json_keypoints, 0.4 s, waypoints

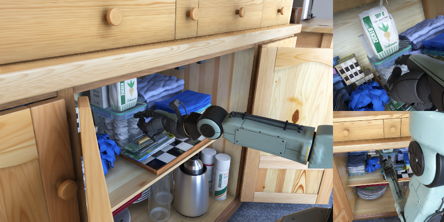R 196 -651 111, 57 -61 -54, -70 -71 8, 0, tips 35 99 103, 32 161 127, 7 48 77, -13 45 71. Camera 725 -98 497, -72 -59 -37, -63 77 2
{"arm": {"points": [127.9, -577.1, 176.6, 203.4, -643.7, 110.5, 189.5, -658.0, 112.0], "thumb": [35.0, 99.1, 103.4], "index": [32.2, 161.2, 127.2], "middle": [6.9, 48.0, 77.3], "ring": [-13.2, 45.1, 70.8]}}

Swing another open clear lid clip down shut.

{"arm": {"points": [127.9, -581.6, 172.4, 203.2, -648.3, 106.2, 189.3, -662.5, 107.7], "index": [33.0, 156.4, 131.1], "middle": [6.9, 47.5, 77.7], "ring": [-13.2, 45.1, 70.7]}}
